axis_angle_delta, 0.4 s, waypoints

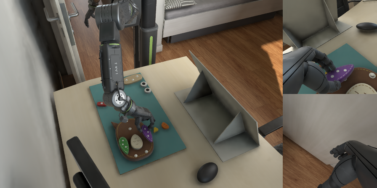R 160 -427 688, -28 2 -96, 96 -1 -28, 81, tips 13 -10 103, 18 89 104, 3 90 105, -11 90 102, -24 88 86. L 176 729 825, -2 28 -96, 100 -3 -3, 25, tips 13 -19 104, 20 -53 104, 5 -58 105, -8 -34 52, -18 -33 48. Base. Camera 371 1176 1571, -25 -63 -74, -93 36 0

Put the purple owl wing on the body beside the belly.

right position: 0.0 0.0 0.0
left position: -0.2 -0.1 -2.6; rotation: 0.86 0.46 -0.21 10.5; gripper: 1.3; thumb: -0.1 -0.3 0.0; index: 0.0 -0.2 0.1; middle: 0.0 0.4 -0.1; ring: 0.0 0.0 -0.2; little: 0.0 0.0 -0.2
base: 0.0 0.0 0.0
